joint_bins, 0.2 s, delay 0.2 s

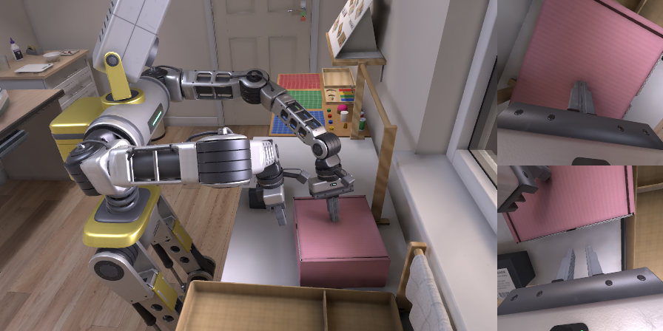R joints 106 20 -122 108 -96 60 88, 421 -61 149, 19 0 -98, 2 -100 0, 21. L joints 89 3 -115 55 109 -53 -29, 568 -25 119, 14 -26 -96, -97 -25 -7, 0. Torso joints 434. Base. Camera 418 -803 810, -9 83 -55, 100 6 -6

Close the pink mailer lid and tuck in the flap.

128 128 128 128 128 128 128 49 128 128 128 128 128 128 128 11 128 128 128 128
